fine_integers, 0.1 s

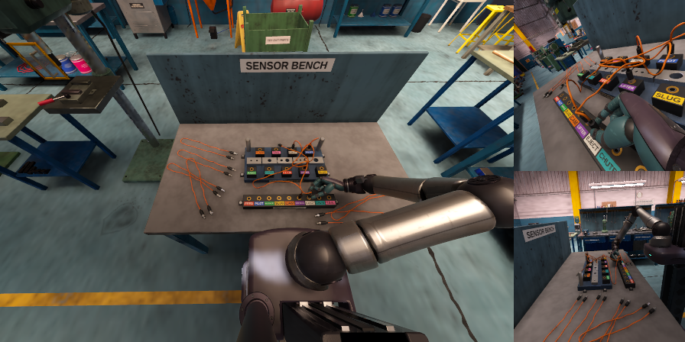R 335 -94 61, -46 73 -51, 86 51 -4, 1, tips 16 37 125, 16 60 126, 7 45 63, -10 43 56, -22 42 51. Base. Head 0 57. Camera 11 151 763, 54 0 -84, 0 -100 0
33501,-9409,6143,-10838,-18610,-5658,72,1565,3680,12469,1625,5986,12589,683,4519,6282,-1020,4276,5602,-2193,4195,5109,0,0,0,0,10002

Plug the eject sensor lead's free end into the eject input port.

33511,-9448,5973,-11295,-19417,-5297,0,1759,6552,11179,2125,2986,11189,679,4521,6274,-1030,4284,5571,-2153,4200,5111,-7,-19,0,0,10002
